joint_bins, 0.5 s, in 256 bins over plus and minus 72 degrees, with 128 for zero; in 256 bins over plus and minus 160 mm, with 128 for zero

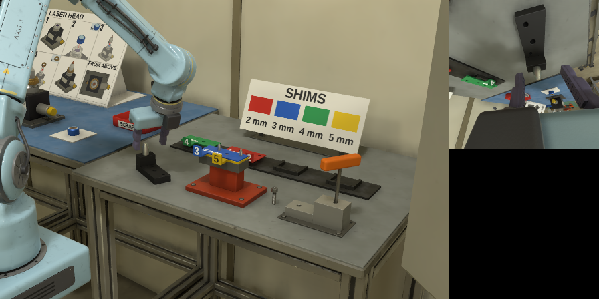R joints -31 32 -59 124 40 67 28, 467 -43 83, 13 30 -95, -92 39 0, 55. Torso joints 473. Base. Camera -461 -858 522, 77 53 -35, 57 -82 2

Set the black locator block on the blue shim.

130 135 133 131 139 122 123 193 128 128 128 128
